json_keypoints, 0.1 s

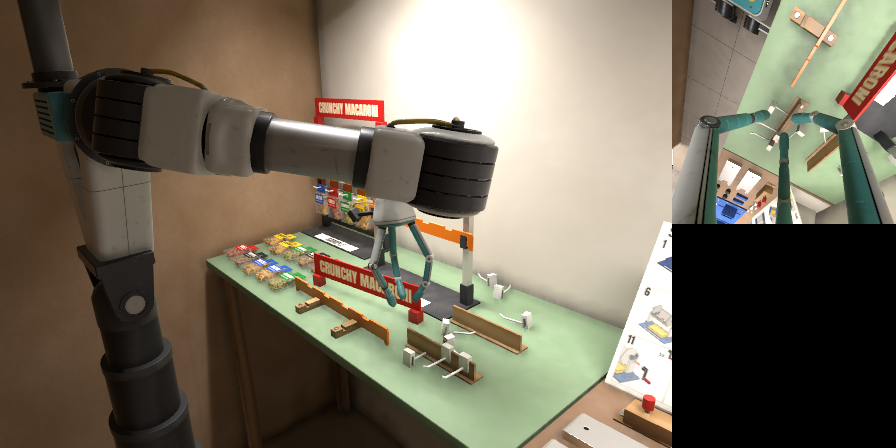R 452 -247 123, -6 -21 -97, 100 -4 -6, 35, tips 0 -31 200, 17 10 199, -17 10 200. Base. Camera -171 -850 572, 58 75 -32, 78 -63 -6
{"arm": {"points": [459.9, -220.9, 239.9, 425.1, -245.6, 124.4, 479.7, -247.7, 121.4], "thumb": [0.0, -31.1, 199.6], "index": [17.2, 10.2, 199.5], "middle": [-17.4, 10.3, 199.9]}, "base": [0.0, 0.0, 0.000]}

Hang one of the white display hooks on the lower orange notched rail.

{"arm": {"points": [446.4, -244.3, 193.3, 409.1, -271.5, 79.2, 463.7, -273.7, 75.0], "thumb": [0.0, -31.4, 199.4], "index": [17.0, 10.7, 199.7], "middle": [-17.9, 10.6, 199.7]}}
